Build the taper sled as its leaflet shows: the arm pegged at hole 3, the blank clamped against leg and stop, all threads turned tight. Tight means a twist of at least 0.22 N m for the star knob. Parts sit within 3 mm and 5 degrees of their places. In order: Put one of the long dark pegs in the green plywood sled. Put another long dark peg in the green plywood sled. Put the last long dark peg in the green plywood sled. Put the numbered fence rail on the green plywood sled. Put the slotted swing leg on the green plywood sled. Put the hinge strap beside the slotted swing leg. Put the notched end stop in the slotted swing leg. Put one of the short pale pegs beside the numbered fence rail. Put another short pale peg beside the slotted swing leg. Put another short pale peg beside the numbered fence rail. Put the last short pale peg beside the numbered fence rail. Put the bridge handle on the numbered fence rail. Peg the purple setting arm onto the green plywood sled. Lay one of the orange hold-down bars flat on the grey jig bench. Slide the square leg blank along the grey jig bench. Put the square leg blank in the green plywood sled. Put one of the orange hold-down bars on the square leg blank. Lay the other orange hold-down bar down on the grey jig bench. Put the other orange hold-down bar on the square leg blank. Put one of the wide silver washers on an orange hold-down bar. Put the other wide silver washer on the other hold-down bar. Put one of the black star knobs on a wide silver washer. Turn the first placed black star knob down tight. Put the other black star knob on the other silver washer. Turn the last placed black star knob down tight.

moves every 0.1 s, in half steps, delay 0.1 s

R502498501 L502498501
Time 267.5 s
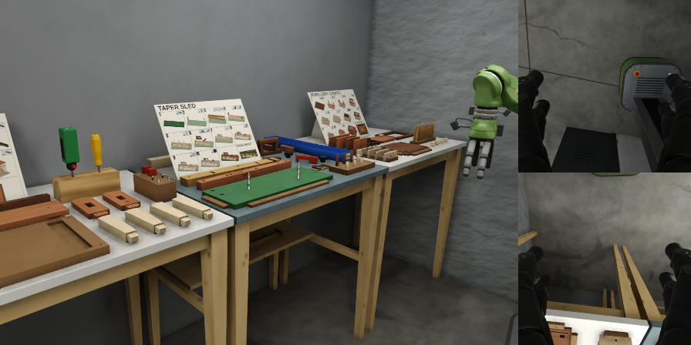C516 R723575653500600500442500418126t518426647i518574647m482574647r482426647e792537629 L667575547500600500558500582126t518574647i518426647m482426647r482574647e740538542

R502494499 L502494501
R502480499e500482500 L502480499e500482500
R502464501e500466500 L502462499e500466500
R502452501e498454501 L502450501e498456499
R504450499e500452500 L504448501e498456501
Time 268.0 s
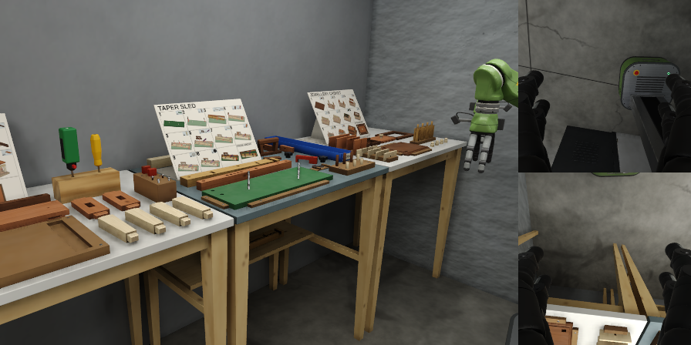C516 R723570653500600500442500418126t518426647i518574647m482574647r482426647e792533629 L667569547500600500558500582126t518574647i518426647m482426647r482574647e740534542

R504452499e500454500 L504452499e498456499
R502464501e500464500 L502464501e502460501
R502478501e500478500 L502480501e502472499
Re500490500 Le500490500
hold
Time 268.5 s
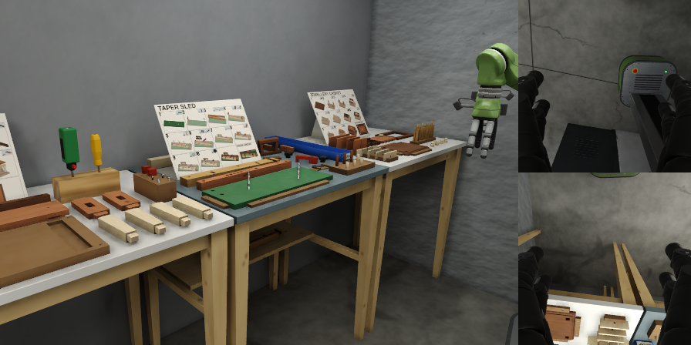C516 R723560653500600500442500418126t518426647i518574647m482574647r482426647e792522629 L667560547500600500558500582126t518574647i518426647m482426647r482574647e740523542

hold
hold
L502494499
L502484499
L502480501
hold
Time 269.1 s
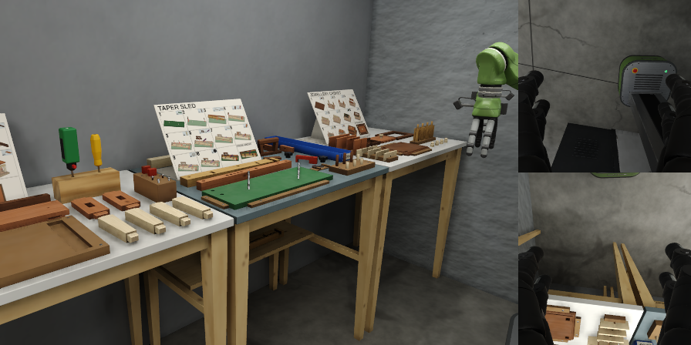C516 R723560653500600500442500418126t518426647i518574647m482574647r482426647e792522629 L667559547500600500558500582126t518574647i518426647m482426647r482574647e740523542

L502496501
hold
hold
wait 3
R504498499 L504498499499500502500
hold
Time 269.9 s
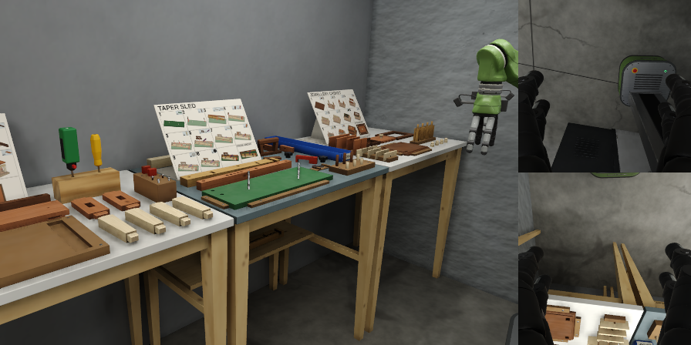C516 R723560653500600500442500418126t518426647i518574647m482574647r482426647e792522629 L667558547500600500558500582126t518574647i518426647m482426647r482574647e739523542

hold
hold
B501501500
B502504499
B504508499
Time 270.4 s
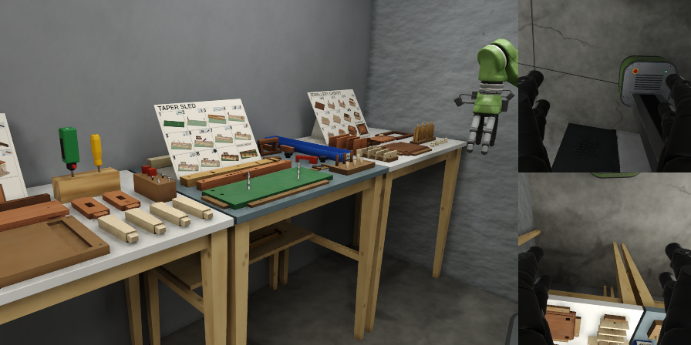C516 R723560653500600500442500418126t518426647i518574647m482574647r482426647e792522629 L667557547499600500558501582126t518574647i518426647m482426647r482574647e739523542

B507513499
B509517498
B511521497
B514525497
B516529496
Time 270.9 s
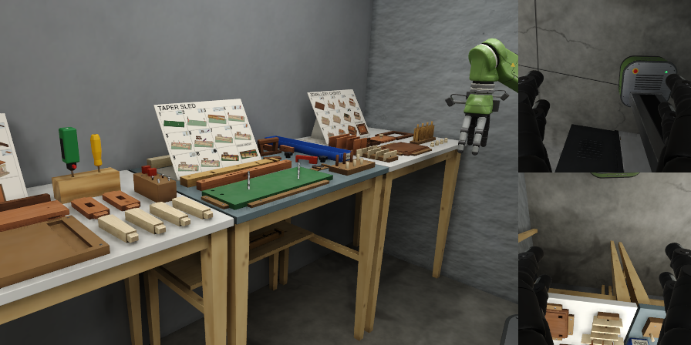C516 R715560649500600500442500419126t518426647i518574647m482574647r482426647e785522625 L658557544499600500558501581126t518574647i518426647m482426647r482574647e731523538

B518533495
B520537495
B522541495
B523544495
B525547494
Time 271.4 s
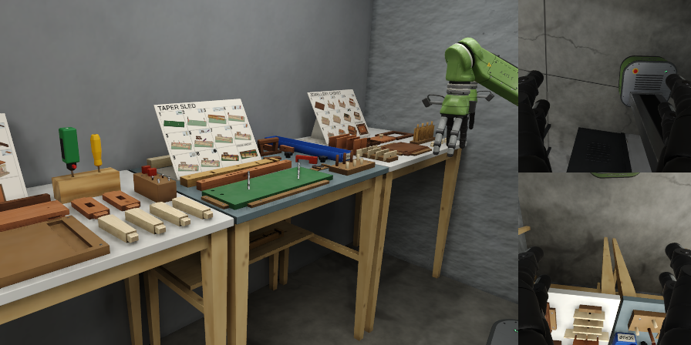C516 R698560641500600500440500420126t518426647i518574647m482574647r482426647e766522616 L640557537499600500560501580126t518574647i518426647m482426647r482574647e712523530

B527549494
B528552493
B529555493
B531557492
B532559492
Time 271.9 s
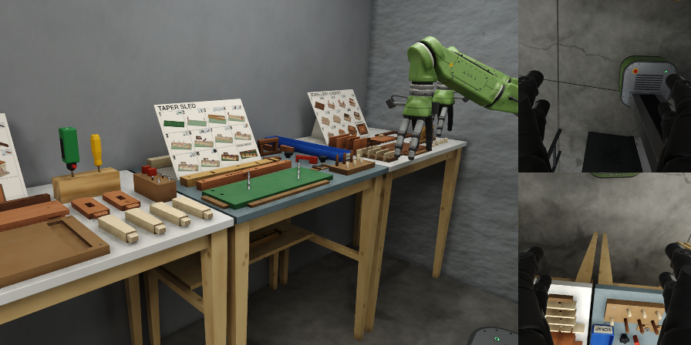C516 R672560630500600500438500421126t518426647i518574647m482574647r482426647e739522602 L611558527499600500562501579126t518574647i518426647m482426647r482574647e682523518

B533561492
B534563492
B534563492
B535564492
B535564492
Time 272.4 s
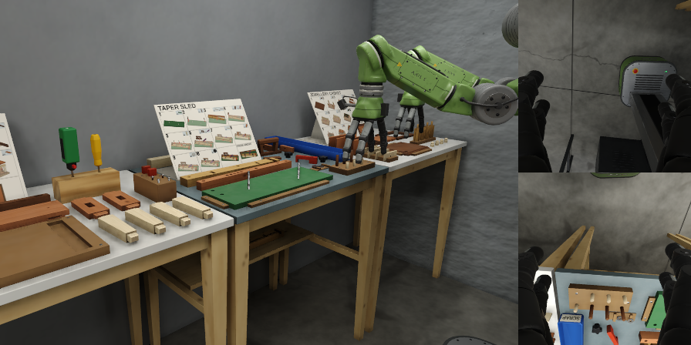C516 R635560616500600500436500423126t518426647i518574647m482574647r482426647e705522587 L571558515499600500564501577126t518574647i518426647m482426647r482574647e646523505

B535565492
B535565491
B535565491
B535565492
B534563492
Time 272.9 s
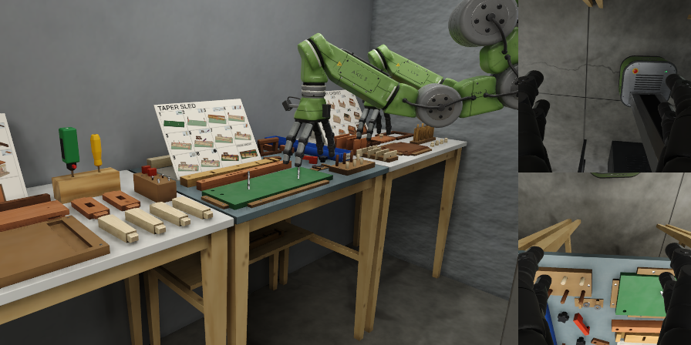C516 R600560603500600500433500425126t518426647i518574647m482574647r482426647e670522573 L533558505499600500567501575126t518574647i518426647m482426647r482574647e607523492

B534561492
B533561492
B531559493
B530556493
B530554493
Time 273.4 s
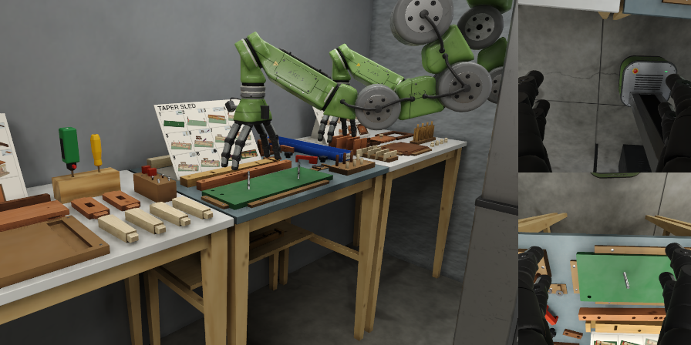C516 R567560592500600500431500427126t518426647i518574647m482574647r482426647e635522560 L496558496499600500569501573126t518574647i518426647m482426647r482574647e570523481

B529552493
B527549493
B524546494
B523544495
B521540495
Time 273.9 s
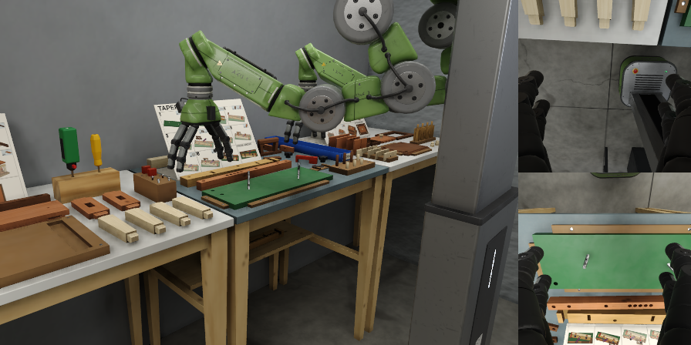C516 R539560585500600500429500429126t518426647i518574647m482574647r482426647e606522550 L466558490500600500571501571126t518574647i518426647m482426647r482574647e540523473

B520536495
B518533496
B516529496
B513525496
B511520497
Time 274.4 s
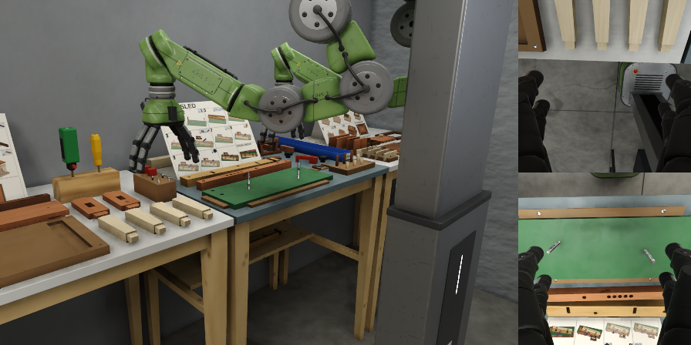C516 R521560580500600500428500430126t518426647i518574647m482574647r482426647e586522544 L446558486499600500572500570126t518574647i518426647m482426647r482574647e518523468

B509516498
B506512499
B504508499
hold
hold
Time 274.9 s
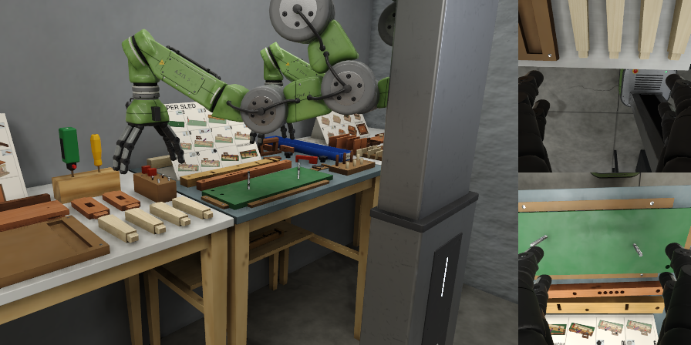C516 R514560578500600500428500431126t518426647i518574647m482574647r482426647e578522541 L439558485499600500572501569126t518574647i518426647m482426647r482574647e509523466

hold
hold
hold
hold
R515504515500502500500t500504500i500496500m500496500r500504500 L488498490
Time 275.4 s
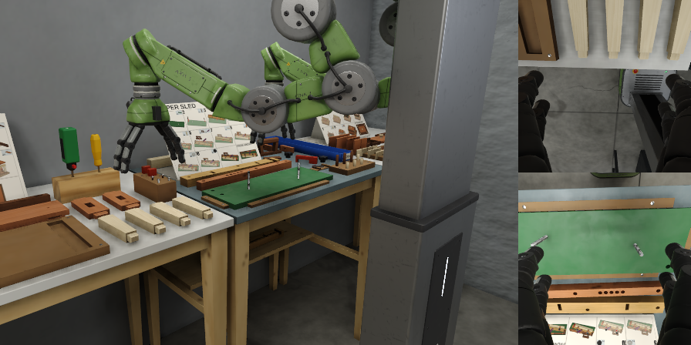C516 R514560578500600500428500431126t518426647i518574647m482574647r482426647e577522541 L439558485499600500572501569126t518574647i518426647m482426647r482574647e509523466

R531508532500504500500t500510500i500490500m500490500r500510500e509512507 L476494481
R548514551500506500500t500512500i500489500m500489500r500511500e514518510 L465492471e485496500
R562518567500508500500t500510500i500489500m500489500r500511500e509508507 L452488464e455492498
R570520576500510500500t500507500i500489500m500489500r500511500 L445482459
R570522576502510501500t500505500i500489500m500489500r500511500 L441480458
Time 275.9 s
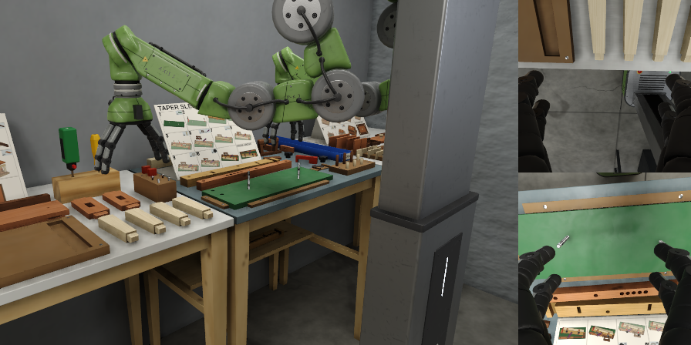C516 R524563589500600500425500434107t518439647i518562647m482562647r482439647e581525543 L431556479500600500572500569126t518574647i518426647m482426647r482574647e502521466

R570522576502510499500t500505500i500489500m500489500r500511500 L441476458
R569520578501510498500t500506500i500489500m500489500r500511500 L443472459
R571522578500510500500t500507500i500489500m500489500r500511500 L449470461
R571522578502508501500t500508500i500489500m500489500r500511500 L454470464500500500500
R573522579502508499500t500509500i500489500m500489500r500511500 L466474474e467468493
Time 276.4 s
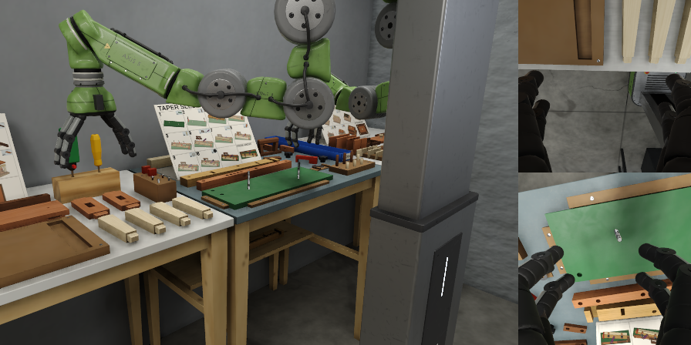C516 R544570612499600499418499442078t518449647i518543647m482543647r482457647e584528549 L413549467500600500572500569126t518574647i518426647m482426647r482574647e487515464

R571520578502510499500t500509500i500488500m500488500r500512500 L480482484
R571520578502510499500t500509500i500488500m500488500r500512500 L492490491
R573522579502510499500t500509500i500487500m500487500r500513500
R571522578502510499500t500512499i500488499m500488499r500512499
R571520578502510501500t500512499i500494499m500494499r500506499
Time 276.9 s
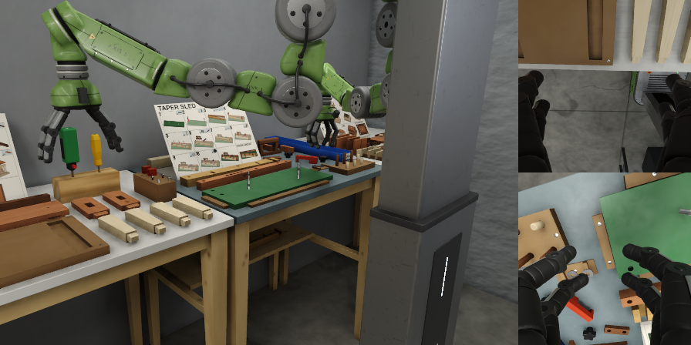C516 R564576634500600499414500450046t518464647i518526647m482526647r482474647e587529561 L409546464501600500572499569126t518574647i518426647m482426647r482574647e481510462

R567520577502510501500t500513500i500495500m500495500r500505500
R563520570502508499500t500508500i500499500m500499500r500501500
R545522548t500505499i500488497m500488497r500512497
R522524525504502499500t500502500i500499500m500499500r500501500
R508516509t500504499i500495498m500495498r500505498
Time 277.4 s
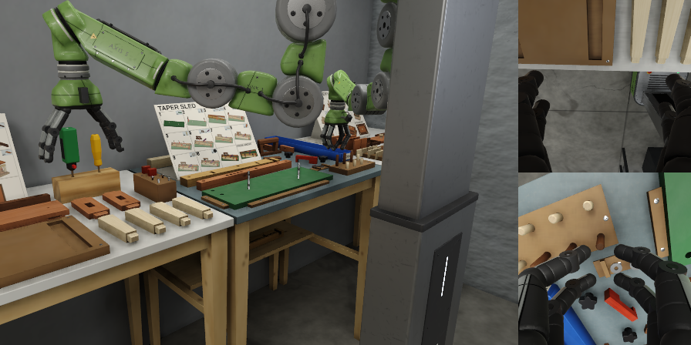C516 R579583651500600499410499455021t518479646i518516645m482516645r482484645e590528576 L409546464500600500572500569126t518574647i518426647m482426647r482574647e481510462

R502504501502502501500t500513496i500486494m500486494r500514494
Rt500499501i500502501m500502501r500498501
Rt500498502i500507503m500507503r500493503
hold
hold
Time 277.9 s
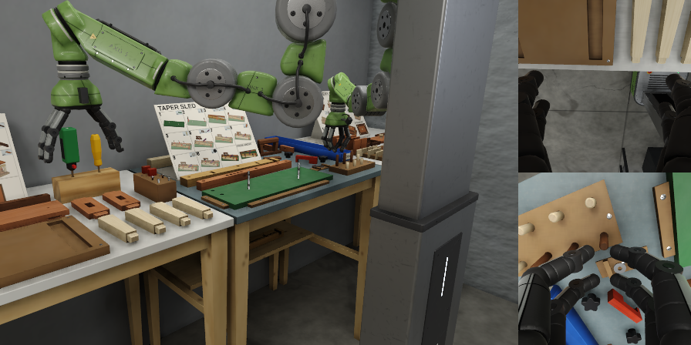C516 R579584652500600500410500457016t518482646i518514645m482514645r482486645e591529576 L409546464500600500572500569126t518574647i518426647m482426647r482574647e482510462

R502516499r500498500
R502530499i500501500m500501500
R502532499
R502526499
R502516499
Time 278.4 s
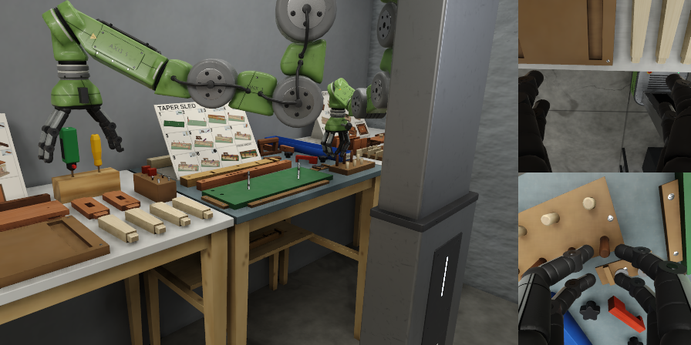C516 R579590652500600500410500457022t518481647i518519647m482519647r482481647e591531576 L409546464500600500572500569126t518574647i518426647m482426647r482574647e481510462

R501504498
hold
hold
Rt500504500i500497500m500497500r500503500
Rt500506500i500495500m500495500r500505500
Rt500506500i500495500m500495500
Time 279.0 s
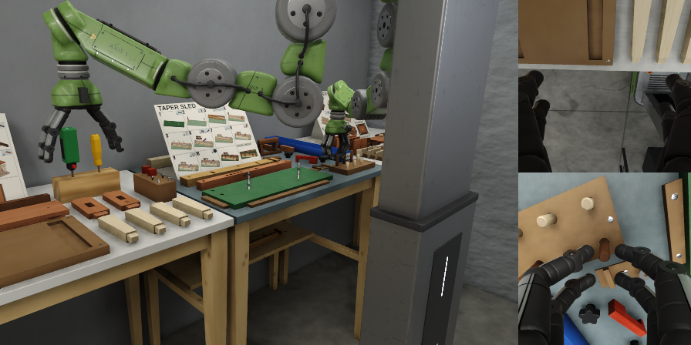C516 R579592652500600500410500457021t518482647i518519647m482519647r482481646e591532576 L409546464500600500572500569126t518574647i518426647m482426647r482574647e481510462

Rt500506500i500495500m500495500r500505500
Rt500506500i500495500m500495500r500505500
Rt500504500i500497500m500495500r500505500
Rt500500499i500499499m500494500r500505500
Rm500494500r500505500
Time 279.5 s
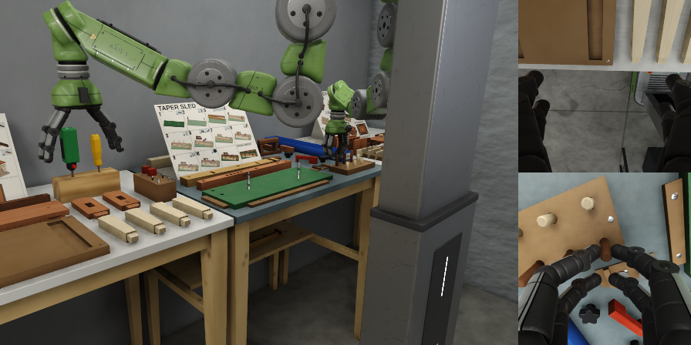C516 R579592652500600500410500457009t518489648i518514648m482512647r482488647e591532576 L409546464500600500572500569126t518574647i518426647m482426647r482574647e481510462

Rm500494500r500505500
Rt500505498i500495498m500496498r500503498
Rt500510496i500487495m500489494r500510494
Rt500515493i500479491m500482489r500518490
Rt500515493i500477490m500481489r500519490
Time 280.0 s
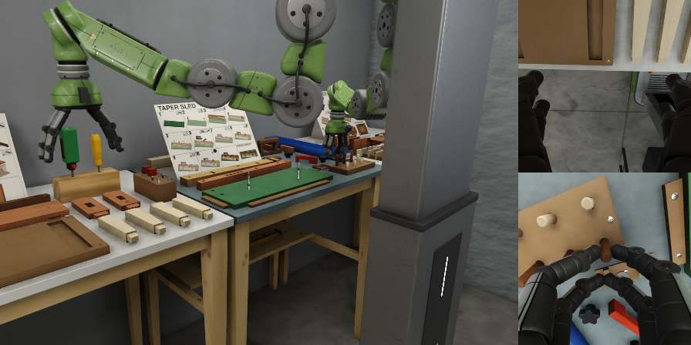C516 R579592652500600500410500457007t518490646i518513646m482505646r482493646e591532576 L409546464500600500572500569126t518574647i518426647m482426647r482574647e481510462

hold
Rt500515493i500479490
hold
hold
R502482499
R502466499
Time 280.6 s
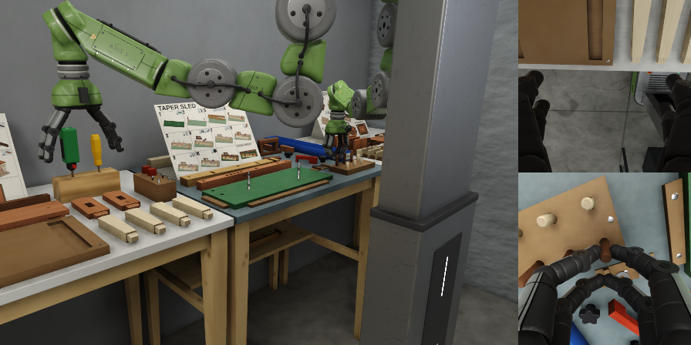C516 R579591652500600500410500457006t518491646i518512646m482504645r482494645e591532576 L409546464500600500572500569126t518574647i518426647m482426647r482574647e481510462

R501456498
R497454497500498500500
R473466492500496500500
R446484487500494500500
R422496480498490499500
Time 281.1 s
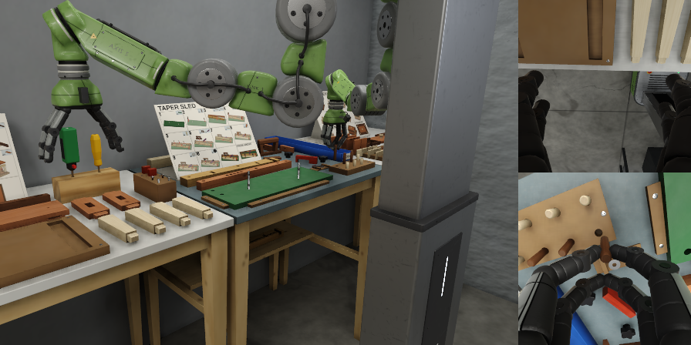C516 R577582651500600501411500455006t518491646i518512646m482504645r482494645e590529576 L409546464500600500572500569126t518574647i518426647m482426647r482574647e481510462

R409504476498488499500
R403506477500488500500
R405506477502488501500
R409504476499490502500
R417506478499490502500
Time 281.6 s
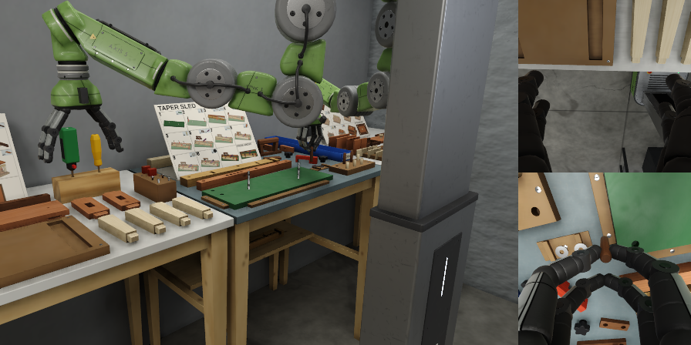C516 R550583645501600500416501445006t518491646i518512646m482504645r482494645e580529574 L409546464500600500572500569126t518574647i518426647m482426647r482574647e481510462

R444514486 L502498499
R473522492501496502500
R492514498
R501504498
hold
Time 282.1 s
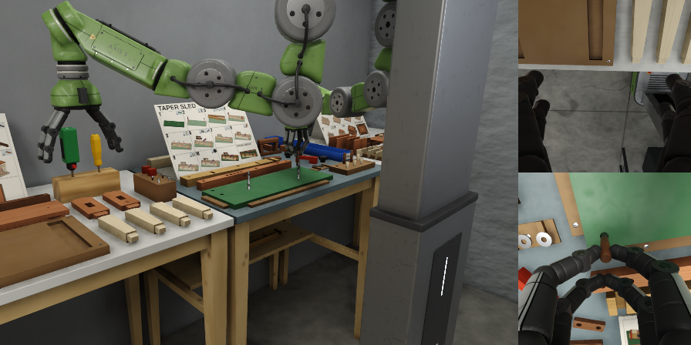C516 R539586643500600500419500442006t518491646i518512646m482504645r482494645e574530574 L409546464500600500572500569126t518574647i518426647m482426647r482574647e481510462

hold
hold
R502504499
R502508499
R505510497
R504508499
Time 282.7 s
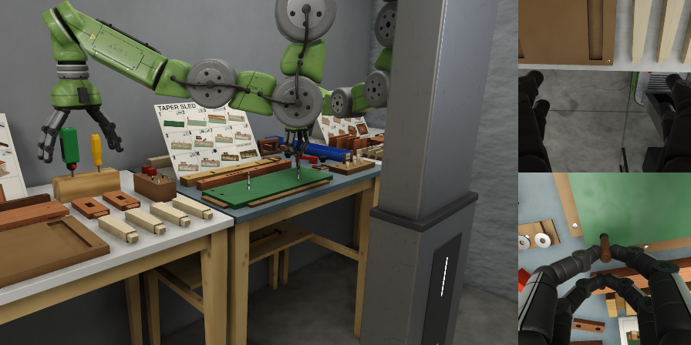C516 R539587643500600500419500442006t518491646i518512646m482504645r482494645e574531574 L409546464500600500572500569126t518574647i518426647m482426647r482574647e481510462

R504510499
R502510499
R502510499
R501510498
R501510498
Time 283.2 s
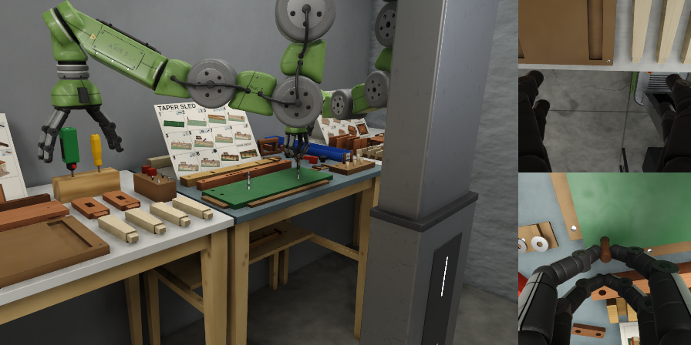C516 R539590643500600501419500442006t518491646i518512646m482504645r482494645e575532574 L409546464500600500572500569126t518574647i518426647m482426647r482574647e481510462

R502510499
R502508499
R502504499
R502502499
hold
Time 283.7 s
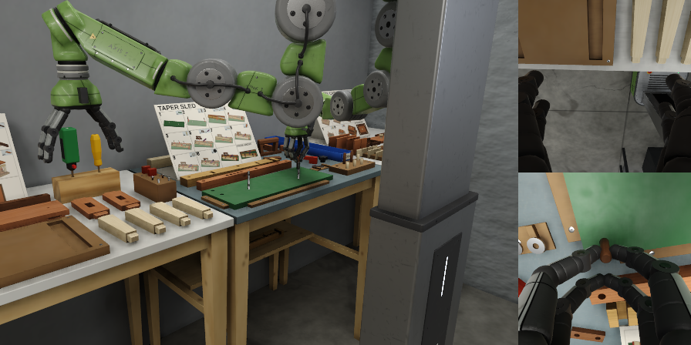C516 R539592643500600501419500442006t518491646i518512646m482504645r482494645e575533574 L409546464500600500572500569126t518574647i518426647m482426647r482574647e481510462

hold
R502500499498500499500t500509497i500487495m500489495r500511495
Rt500502499i500498499m500498499r500502499
Rt500499500i500501500m500501500r500499500
Rt500499500i500501500m500501500r500499500
Rt500498500i500501500m500502500r500498500
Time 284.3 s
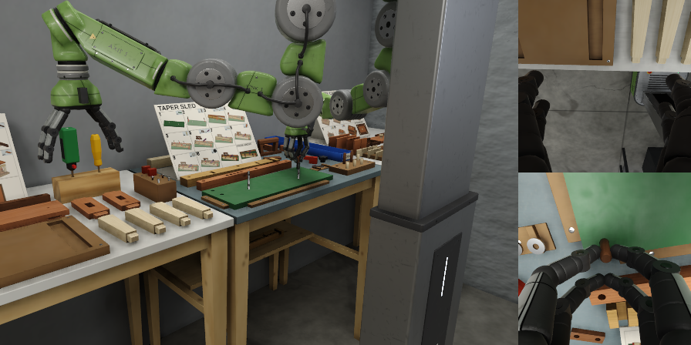C516 R539592642500600500419500442008t518489647i518514647m482506646r482493646e574532574 L409546464500600500572500569126t518574647i518426647m482426647r482574647e481510462

R502494501t500498500i500502500r500498500
R502480501t500492500i500507500m500510500r500491500
R504464499t500494500i500506500m500511501r500491501
R514450502500502500500i500503500r500492501
R531446509500504500500t500499500
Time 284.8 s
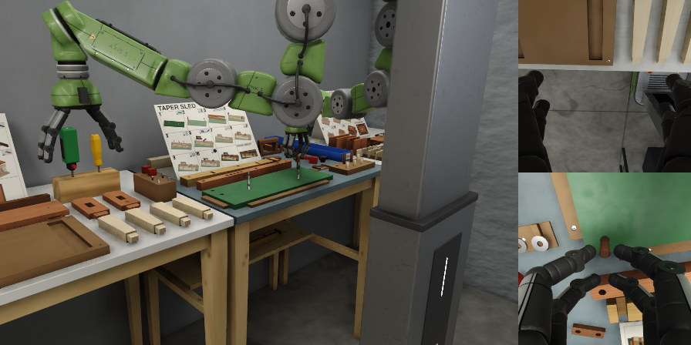C516 R539589643500600500419500442021t518482647i518519647m482514646r482486646e575531574 L409546464500600500572500569126t518574647i518426647m482426647r482574647e481510462

R560462521500508500500i500499500m500502500
R587484531500510500500e534484514 Le498502501
R600496535498512499500m500501500r500499500
R604500538498512499500
R606502538500512500500
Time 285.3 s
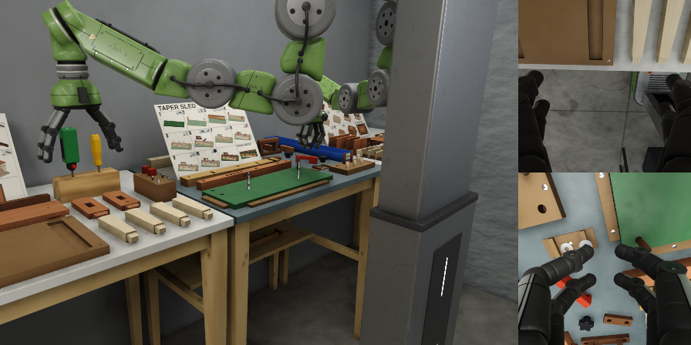C516 R554580648500600500415500447022t518481647i518519647m482518647r482482647e582527576 L409546464500600500572500569126t518574647i518426647m482426647r482574647e481510462

R604498538502512501500
R600498535501512498500
R593502531501512498500
R566510523501508498500
R537518510501504498500
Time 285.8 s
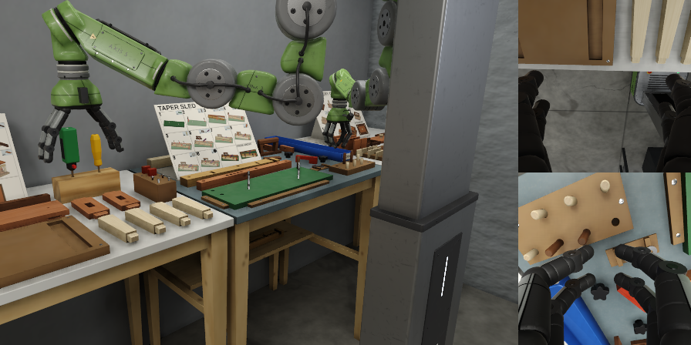C516 R584581659499600500409499458022t518481647i518519647m482519647r482481647e592525583 L409546464500600500572500569126t518574647i518426647m482426647r482574647e481510462

R514514502
R504504499
hold
hold
R501498498
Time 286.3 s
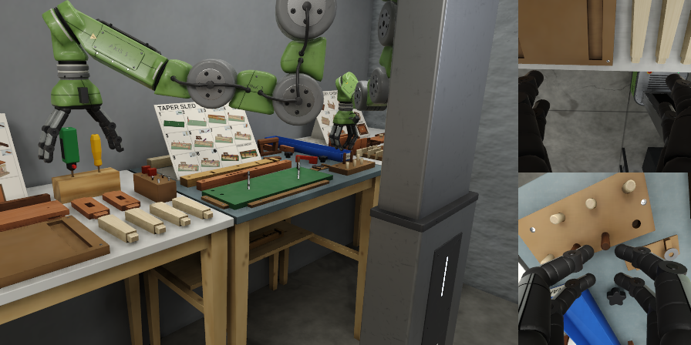C516 R589584661500600500408500460022t518481647i518519647m482519647r482481647e594526584 L409546464500600500572500569126t518574647i518426647m482426647r482574647e481510462

hold
hold
R499498498
hold
hold
hold
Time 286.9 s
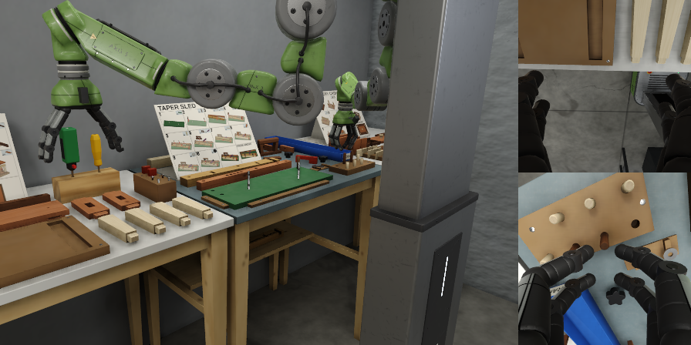C516 R588584661500600500408500460022t518481647i518519647m482519647r482481647e594526584 L409546464500600500572500569126t518574647i518426647m482426647r482574647e481510462

R502516499
R502532499
R502534499
R502528499502502501500
R501516498
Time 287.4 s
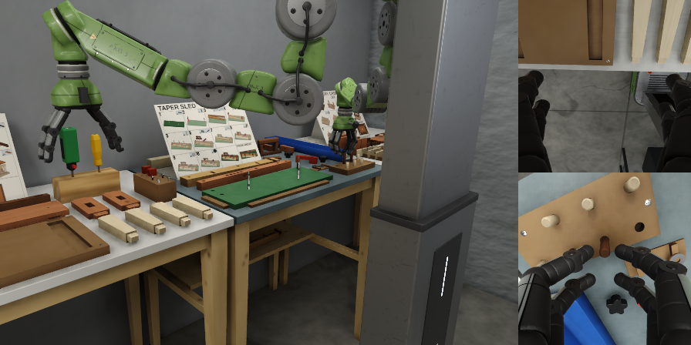C516 R589589661500600500408500460022t518481647i518519647m482519647r482481647e594528584 L409546464500600500572500569126t518574647i518426647m482426647r482574647e481510462

hold
hold
hold
Rt500503500i500497500m500497500r500503500
Rt500505500i500495500m500495500r500505500
Rt500505500i500495500m500494500r500505500
